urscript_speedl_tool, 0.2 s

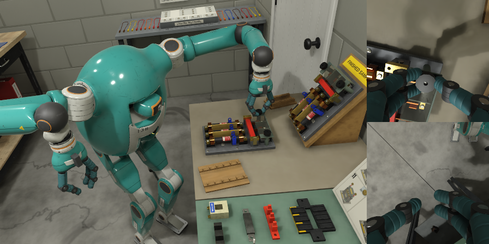R -345 600 564, 0 100 0, 63 0 78, 17, tips 0 -17 145, 12 16 146, -12 16 147. L 230 699 989, 0 100 0, 98 0 21, 13, tips 0 15 144, 12 -16 146, -12 -15 146. Base. Camera 772, -6 59 81, 99 11 0

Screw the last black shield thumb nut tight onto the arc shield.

speedl(in_tool([0.000, 0.000, 0.000, 0.00, 0.00, 0.00]), a=5) # right
rq_move(222) # right
set_thumb([0.000, 0.000, 0.000]) # right
set_index([0.000, 0.000, 0.000]) # right
set_middle([0.000, 0.000, 0.000]) # right
speedl(in_tool([-0.002, -0.003, -0.005, 0.02, -0.01, 1.09]), a=5) # left
rq_move(254) # left
set_thumb([0.000, 0.000, 0.000]) # left
set_index([0.000, 0.000, 0.000]) # left
set_middle([0.000, 0.000, 0.000]) # left
set_base([0.000, 0.000, 0.00])
